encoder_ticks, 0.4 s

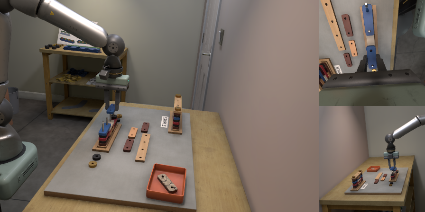R joints 51 4 -27 113 2 63 -77, 132 -389 120, 0 0 -100, 3 100 0, 25. Torso joints 404. Base. Camera -752 -579 501, 93 2 -38, 5 -99 8
2630,2093,1743,3336,2072,2768,1170,25,404,0,0,2048

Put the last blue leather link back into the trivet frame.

2633,2108,1742,3359,2080,2732,1161,22,404,0,0,2048
